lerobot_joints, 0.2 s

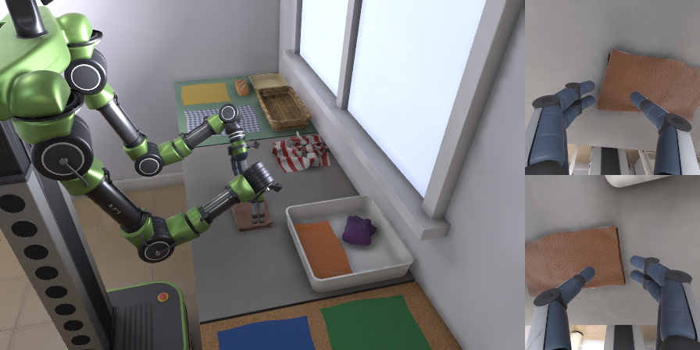R joints -10 16 101 43 -99 118, 549 -53 69, 2 8 -100, -8 -99 -8, 49, tips 0 -34 146, 12 33 147, -12 33 147. L joints 4 13 105 47 -106 114, 540 168 69, 2 -8 -100, 17 -98 8, 50, tips 0 34 145, 12 -33 147, -12 -33 147. Torso joints 552. Base. Camera 344 -1030 975, 18 78 -60, 97 -23 -1
{"right_j1.pos": -9.8, "right_j2.pos": 16.1, "right_j3.pos": 101.1, "right_j4.pos": 43.4, "right_j5.pos": -98.9, "right_j6.pos": 118.3, "right_grip.pos": 39, "right_thumb_x.pos": 0.0, "right_thumb_y.pos": -33.7, "right_thumb_z.pos": 145.6, "right_index_x.pos": 11.5, "right_index_y.pos": 32.9, "right_index_z.pos": 147.2, "right_middle_x.pos": -11.5, "right_middle_y.pos": 32.8, "right_middle_z.pos": 146.8, "left_j1.pos": 4.4, "left_j2.pos": 13.3, "left_j3.pos": 105.1, "left_j4.pos": 46.7, "left_j5.pos": -105.8, "left_j6.pos": 113.9, "left_grip.pos": 39, "left_thumb_x.pos": 0.0, "left_thumb_y.pos": 33.9, "left_thumb_z.pos": 145.4, "left_index_x.pos": 11.5, "left_index_y.pos": -32.8, "left_index_z.pos": 146.7, "left_middle_x.pos": -11.5, "left_middle_y.pos": -32.7, "left_middle_z.pos": 146.6, "t1.pos": 552.3, "forward.pos": 0.0, "left.pos": 0.0, "turn_left.pos": 0.0}

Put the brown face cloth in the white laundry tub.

{"right_j1.pos": -9.7, "right_j2.pos": 16.9, "right_j3.pos": 98.2, "right_j4.pos": 45.7, "right_j5.pos": -99.4, "right_j6.pos": 115.8, "right_grip.pos": 39, "right_thumb_x.pos": 0.0, "right_thumb_y.pos": -33.8, "right_thumb_z.pos": 145.6, "right_index_x.pos": 11.5, "right_index_y.pos": 32.1, "right_index_z.pos": 147.0, "right_middle_x.pos": -11.5, "right_middle_y.pos": 32.1, "right_middle_z.pos": 146.7, "left_j1.pos": 4.4, "left_j2.pos": 13.9, "left_j3.pos": 102.4, "left_j4.pos": 48.7, "left_j5.pos": -106.5, "left_j6.pos": 110.9, "left_grip.pos": 40, "left_thumb_x.pos": 0.0, "left_thumb_y.pos": 34.2, "left_thumb_z.pos": 145.5, "left_index_x.pos": 11.5, "left_index_y.pos": -33.0, "left_index_z.pos": 146.7, "left_middle_x.pos": -11.5, "left_middle_y.pos": -33.0, "left_middle_z.pos": 146.6, "t1.pos": 552.3, "forward.pos": 0.0, "left.pos": 0.1, "turn_left.pos": 0.0}
